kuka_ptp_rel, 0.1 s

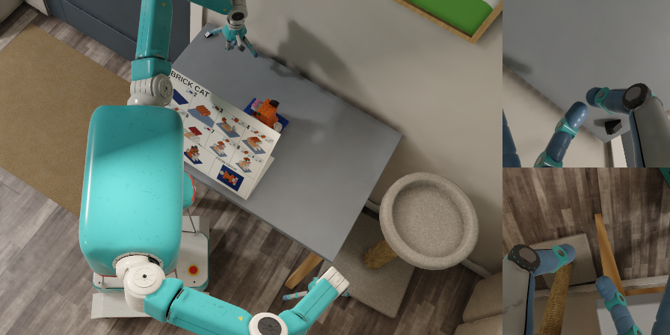R joints 91 47 -105 77 105 -62 -51, 547 -253 87, 0 -1 -100, -5 100 -1, 29, tips 0 -21 123, 96 0 109, 0 21 123, -96 0 108. L joints 41 111 -73 97 -72 54 -127, 303 645 121, 3 3 -100, -51 -86 -4, 3, tips 0 9 120, 93 0 111, 0 -7 119, -93 0 112. Torso joints 391. Base. Camera 155 -514 1732, 11 38 -92, 99 -3 11

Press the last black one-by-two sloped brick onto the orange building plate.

R: GRIP(29.9)
L: PTP_REL {A1 -1.73, A2 -0.28, A3 -1.72, A4 -4.02, A5 3.71, A6 -1.62, A7 -5.39}
L: GRIP(16.0)
L: SET_ring({ring_x 0.9, ring_y 0.0, ring_z 0.7})
